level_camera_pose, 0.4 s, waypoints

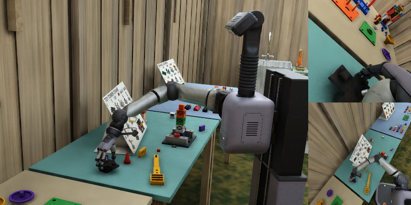R -172 616 1368, 0 100 0, -55 0 -83, 69, tips 12 -2 105, 20 80 106, 5 80 105, -8 34 55. Base. Camera 651, 1 25 97, 100 -4 0
R457654592500600500445500417069t500500500i500500500m500500500r500500500 B500500500

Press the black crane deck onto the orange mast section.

R457654592500600500445500417051t500502500i500497500m500497500
